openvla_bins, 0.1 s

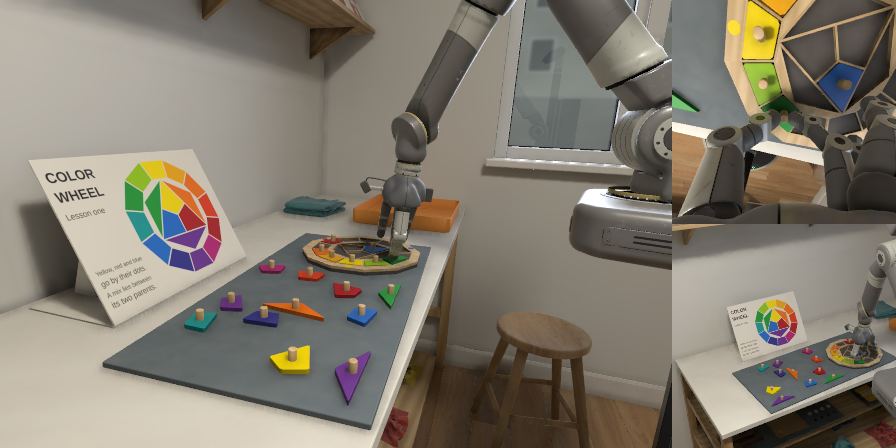R 141 55 1036, -12 95 27, 7 -27 96, 9, tips 0 -16 176, 30 105 171, 0 15 178, -30 105 171. Camera 341, 4 -97 -23

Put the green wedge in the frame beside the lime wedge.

128 129 128 128 128 128 0 128 128 128 128 128 128 128 128 128 128 128 128
